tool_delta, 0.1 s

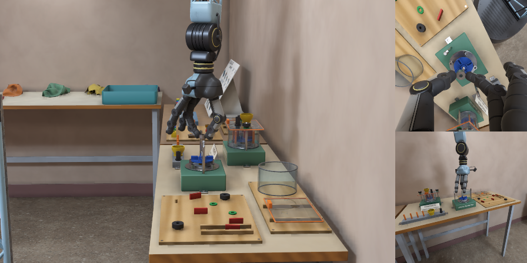R 17 330 1622, 0 100 0, -82 -1 57, 19, tips 0 -23 175, 30 101 173, 0 20 177, -30 100 173. Camera 484, 0 20 98, 100 0 0

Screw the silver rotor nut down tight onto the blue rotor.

R492509528500500487485t500504499i500500500m500494498r500500500
